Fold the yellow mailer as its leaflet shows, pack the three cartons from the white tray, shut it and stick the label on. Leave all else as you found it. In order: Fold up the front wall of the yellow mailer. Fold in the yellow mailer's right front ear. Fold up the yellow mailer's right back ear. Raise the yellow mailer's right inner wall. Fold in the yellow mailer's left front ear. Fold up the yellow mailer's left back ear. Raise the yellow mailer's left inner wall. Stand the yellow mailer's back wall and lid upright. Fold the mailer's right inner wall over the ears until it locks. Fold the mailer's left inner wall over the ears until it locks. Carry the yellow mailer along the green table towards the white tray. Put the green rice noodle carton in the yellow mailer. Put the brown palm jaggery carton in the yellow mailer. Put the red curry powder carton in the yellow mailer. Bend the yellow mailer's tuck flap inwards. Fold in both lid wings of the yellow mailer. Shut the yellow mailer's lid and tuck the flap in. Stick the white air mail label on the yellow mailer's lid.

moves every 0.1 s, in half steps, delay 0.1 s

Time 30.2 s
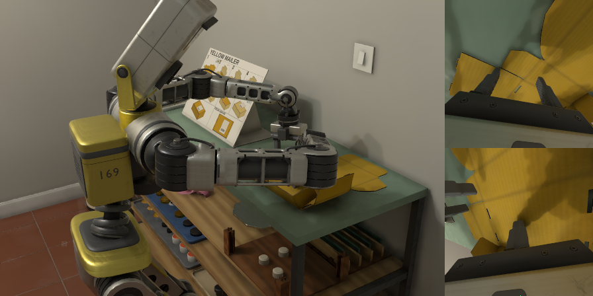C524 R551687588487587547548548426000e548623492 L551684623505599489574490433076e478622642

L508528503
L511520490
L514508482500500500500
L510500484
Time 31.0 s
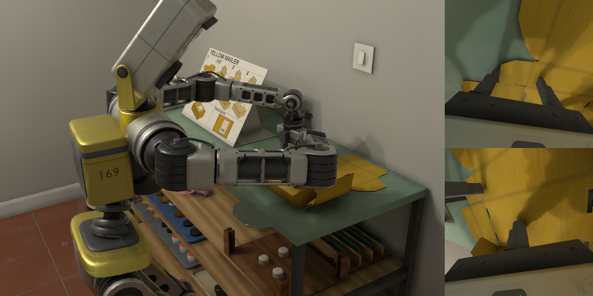C524 R551687588487587547548547426000e548623492 L554687623504600494553493416077e481623639

L509470482
L514468478
L517470472495500498485
L518480469
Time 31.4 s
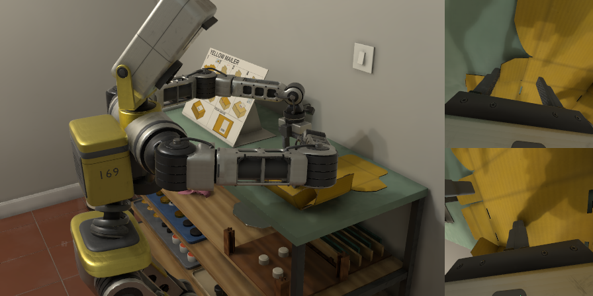C524 R551687588487587547548547426000e548623492 L555681622504600494553493416077e482620638

L518492469494500496482
L518498473493500495500
L517504476490500494486
L518512473482500491500
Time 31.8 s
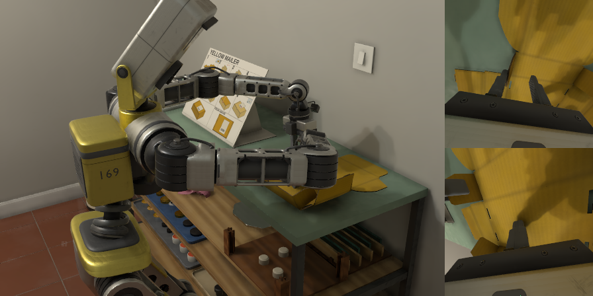C524 R551687588487587547548548426000e548623492 L559677615507599491553489416046e485619635

L521522470476500487500
L520536473475500485500
L517542476481500487500
L508522489489500492500
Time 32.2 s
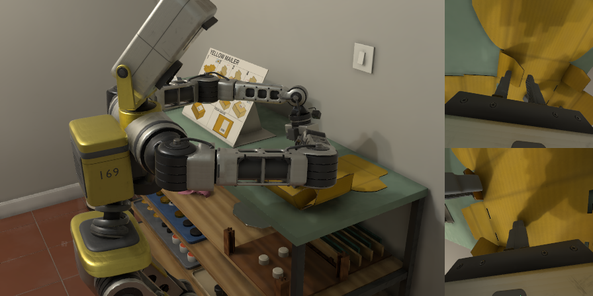C524 R551687588487587547548548426000e548623492 L563681609515596476551471419032e484625636

L498492505497500499500
L483466530511500508500e494466510
L466460550523500516500
L447480543525500515500
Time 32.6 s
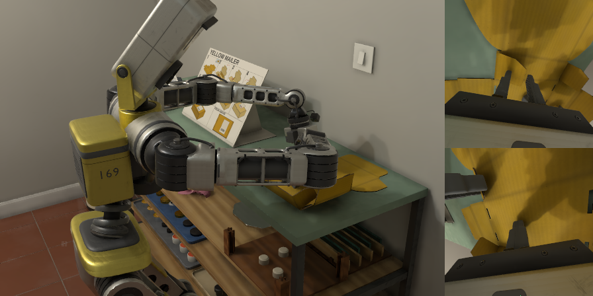C524 R551687588487587547548548426000e548623492 L562680610516595475550470419032e482624638

L441506524519500513500
L460510510
L488504503
hold
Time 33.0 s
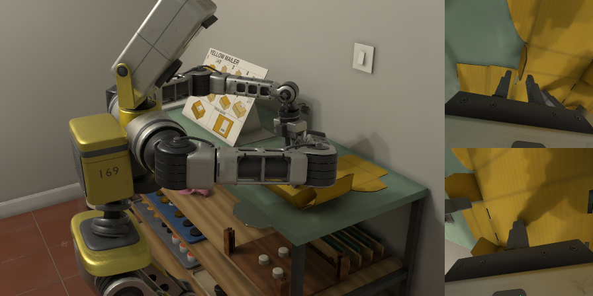C524 R551687588487587547548548426000e548623492 L551678616508599488552486416032e478620643

hold
hold
L465506501501500502500
L427510506504500503540
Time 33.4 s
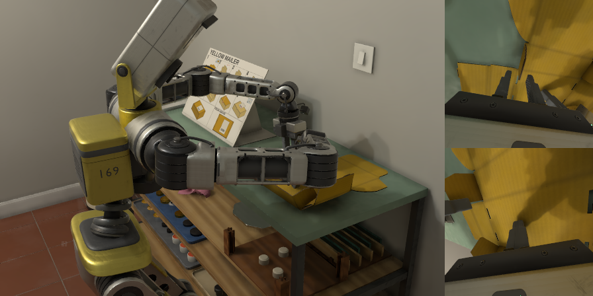C524 R551687588487587547548548426000e548623492 L551678616508599488552486416032e478620643

L418512528504500503540
L426514549504500503540
L431522560504500503512
L439530558504502503500
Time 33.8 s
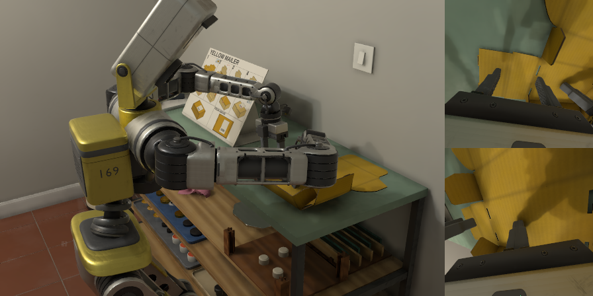C524 R551687588487587547548548426000e548623492 L535680622506599491553489416073e464620652

L464534535502502504500
L493532508
L510520489
L515508480
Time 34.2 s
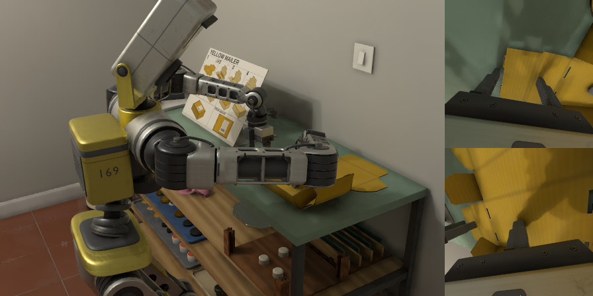C524 R551687588487587547548548426000e548623492 L526687629505600492552491415076e456622656

L514500482
L511494486e508490498
Re500506504 L509486487
L509478487
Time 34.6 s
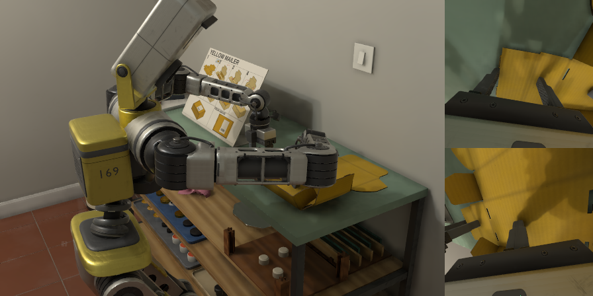C524 R551687588487587547548547426000e548623492 L527687628504600494553493415078e459621655

L510472484
L513472481
L517468474
L517468472496500497480
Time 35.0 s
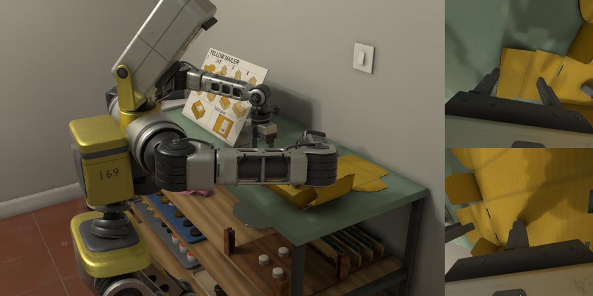C524 R551687588487587547548547426000e548623492 L528682626504600494553493415078e460618655

L519478471494500496500
L517490474494502496475
L510498484
L507506492501500502464
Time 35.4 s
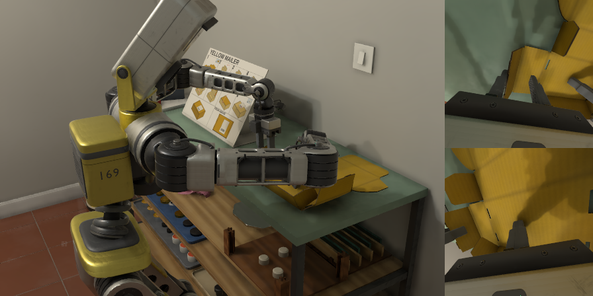C524 R551687588487587547548547426000e548623492 L531677622505600493552491415036e462616654

L499510507510500506500
L493508517513500509500
L495504509510500506500
hold
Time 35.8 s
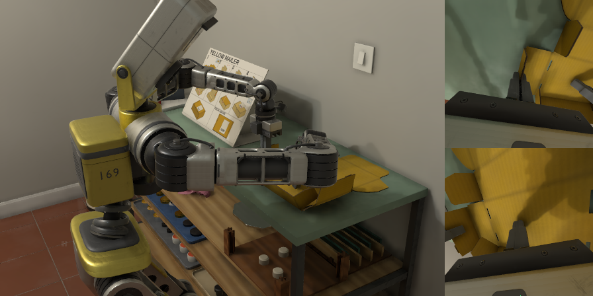C524 R551687588487587547548547426000e548623492 L531677622501600498553498415002e465616652

hold
hold
L502488504504500503500
L504470498510500506500
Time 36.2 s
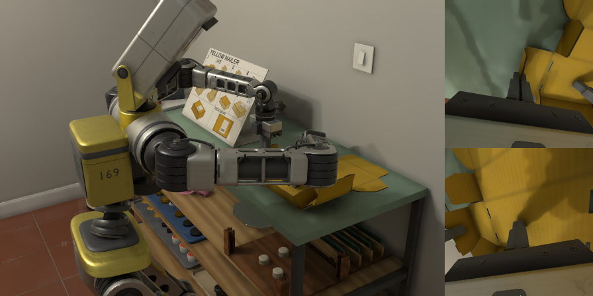C524 R551687588487587547548547426000e548623493 L530678622501600499553499415002e465616652

L511454486516500510500
L518446473519500513500
L528446458522502514500
L535454448524502513500
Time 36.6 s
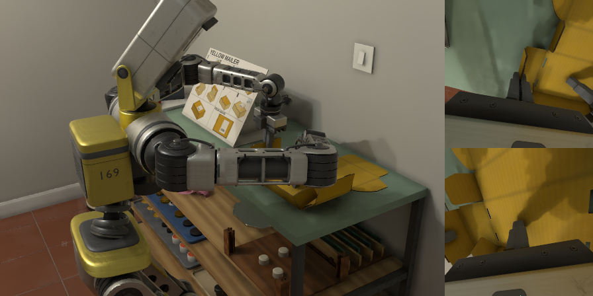C524 R551687588487587548548548426000e548623493 L533669619494599509553510416002e472611647

L541468438522500514500
L542478435520500510500
L525486464512502506500
L504494498502502499530
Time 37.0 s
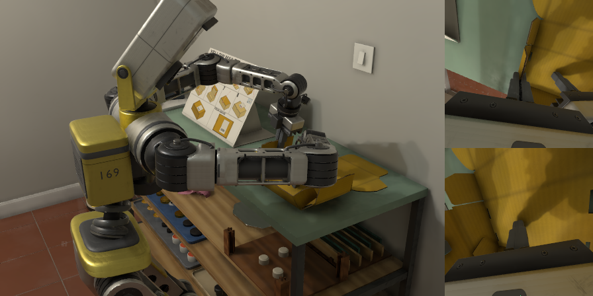C524 R551687588487587548548548426000e548623493 L541663606484596524551529419002e488606630

L487496524490502494500
L479496535481500487500
L483490530467500478500
L491476518461498474500
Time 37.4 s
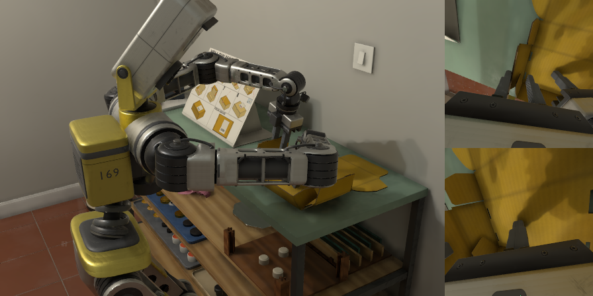C524 R551687588487587548548548426000e548623493 L539662609488597519551523417032e483606635

L497460508473482486500
L508452503491464500500
L536468496502444508500
L558490492503428510540
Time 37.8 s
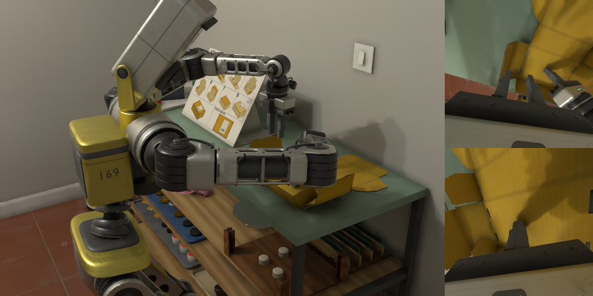C524 R551687588487587548548548426000e548623493 L538654611499600500564501423032e475605644

L552510497503428510540
L535518508503434510540
L527520514502438508539
L527522514502438508500
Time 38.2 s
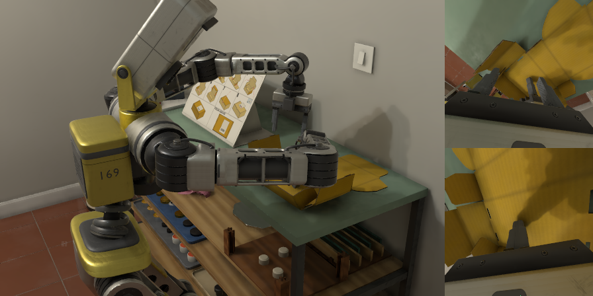C524 R551687588487587548548548426000e548623493 L548654611491600499593508465080e484605634

L524534517503428510500
L521546521503416512500
L519556522503416510500
L517566516503428507500
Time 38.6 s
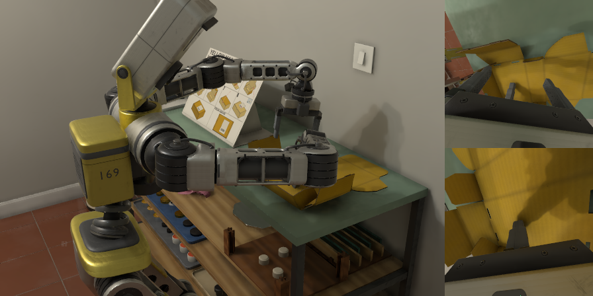C524 R551687588487587548548548426000e548623493 L553661615485599494597516520109e490609628

L507576514503458505500
L496576511501486502500
L486550502
L481518493
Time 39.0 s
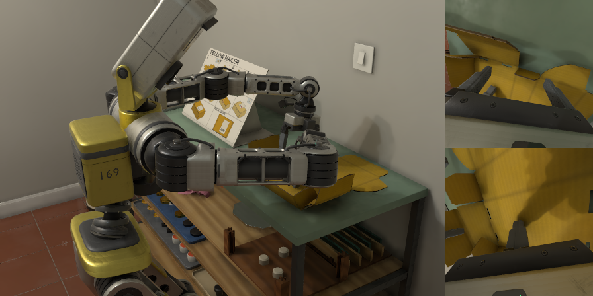C524 R551687588487587548548548426000e548623493 L554676618484598490583519552109e491618626

L482496491
L485486492
L483482488497502504500
L478480486
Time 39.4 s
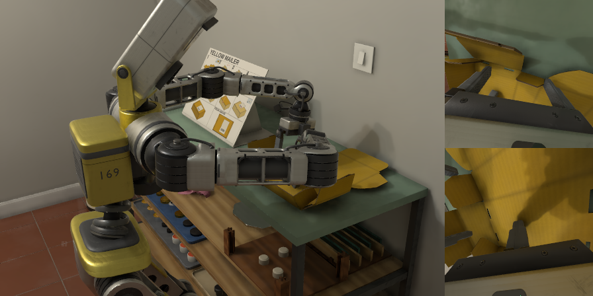C524 R551687588487587547548548426000e548623492 L551677617485598490583518552110e488617632

L472482483
L467488478499500503500e478482524
L464494475
L458502472
